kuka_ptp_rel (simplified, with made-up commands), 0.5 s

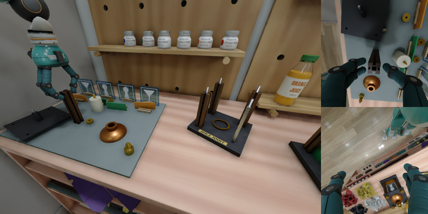R joints 110 108 -74 133 121 -97 -39, 270 -326 386, 0 0 -100, 0 100 0, 126, tips 0 -75 146, 12 74 147, -12 74 147. L joints 71 123 -103 113 -76 52 25, 205 569 143, -4 -3 -100, 88 46 -5, 37, tips 0 27 146, 12 -27 147, -12 -27 147. Torso joints 482. Base. Head 45 32. Camera 172 63 319, 60 60 -53, 71 -71 0

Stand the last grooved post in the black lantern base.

L: PTP_REL {A1 -0.10, A2 -0.05, A3 -0.09, A4 0.12, A5 -0.12, A6 -0.22, A7 0.14}
L: GRIP(26.4)
L: SET_thumb({thumb_x 0.0, thumb_y -5.4, thumb_z 0.1})
L: SET_index({index_x 0.0, index_y 6.5, index_z 0.0})
L: SET_middle({middle_x 0.0, middle_y 5.1, middle_z 0.1})
